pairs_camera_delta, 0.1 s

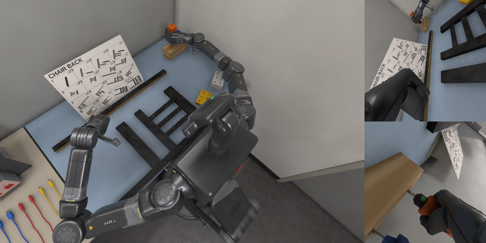R -88 -578 1135, -53 -74 41, -84 50 -19, 0, tips 15 38 121, 18 57 122, 5 45 120, -12 53 121, -28 61 109. L -367 38 816, -32 36 88, -17 89 -43, 0, tips 21 -44 80, 17 -48 124, 6 -43 75, -10 -40 66, -22 -39 60. Base. Camera 930, 7 -42 -90

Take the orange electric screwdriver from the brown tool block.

R: position x=+0 y=-3 z=-10 rotation rx=-0.4 ry=-0.2 rz=+0.0 thumb thumb_x=+5 thumb_y=+32 thumb_z=-17 index index_x=+1 index_y=-18 index_z=-7 middle middle_x=+0 middle_y=-2 middle_z=-1 ring ring_x=+0 ring_y=+0 ring_z=+0 little little_x=+1 little_y=-4 little_z=-1 | L: position x=+0 y=+0 z=+0 thumb thumb_x=+0 thumb_y=+0 thumb_z=+0 index index_x=+0 index_y=+0 index_z=+0 middle middle_x=+0 middle_y=+0 middle_z=+0 ring ring_x=+0 ring_y=+0 ring_z=+0 little little_x=+0 little_y=+0 little_z=+0 | base forward=+0 left=+0 turn_left=+0.0
